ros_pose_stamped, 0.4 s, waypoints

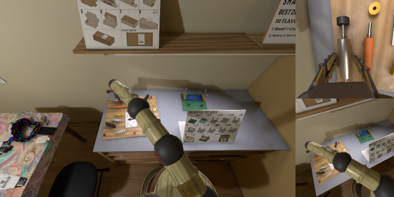R 652 629 45, 20 7 -98, -93 -31 -22, 62. Base. Camera 53 218 931, 60 13 -79, 22 -98 0
pose: {position: {x: 0.6517, y: 0.6295, z: 0.0449}, orientation: {x: -0.806, y: 0.582, z: -0.062, w: 0.089}}
gripper: {position: 0.0619}
base: {forward: 0.0000, left: 0.0000, turn_left: 0.000}

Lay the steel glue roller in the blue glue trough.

pose: {position: {x: 0.6513, y: 0.6295, z: 0.0448}, orientation: {x: -0.803, y: 0.586, z: -0.062, w: 0.089}}
gripper: {position: 0.0218}
base: {forward: -0.0001, left: 0.0000, turn_left: 0.000}
